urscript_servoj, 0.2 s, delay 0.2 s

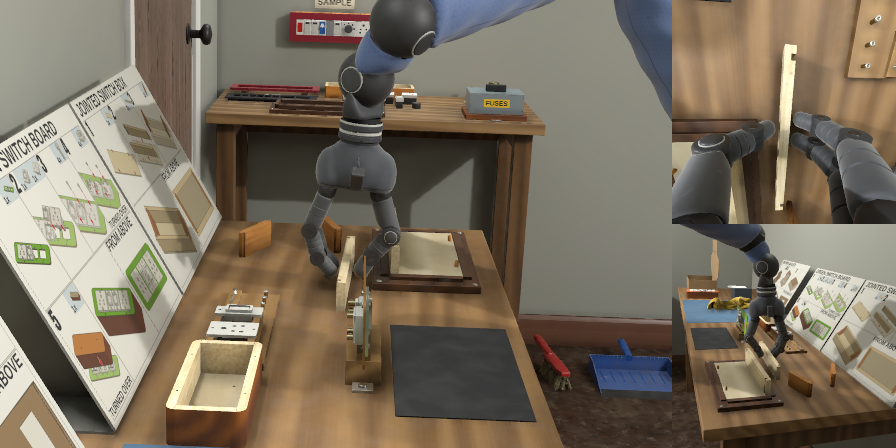R joints -23 135 34 122 -65 31 148, 627 -356 39, 7 0 -100, 99 8 7, 21, tips 0 -23 176, 15 21 178, -15 20 178. Torso joints 323. Base. Camera 429 1156 503, 14 -96 -26, -99 -15 3
servoj([-0.4033, 2.3569, 0.5906, 2.1280, -1.1393, 0.5432, 2.5861])
rq_move(220)
set_thumb([0.000, -0.023, 0.176])
set_index([0.015, 0.021, 0.178])
set_middle([-0.015, 0.020, 0.178])
set_torso([0.323])
set_base([0.000, 0.000, 0.0000])

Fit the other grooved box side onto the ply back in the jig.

servoj([-0.4095, 2.3539, 0.5892, 2.1321, -1.1336, 0.5331, 2.5902])
rq_move(242)
set_thumb([0.000, -0.016, 0.176])
set_index([0.015, 0.013, 0.178])
set_middle([-0.015, 0.012, 0.178])
set_base([0.000, 0.000, 0.0002])
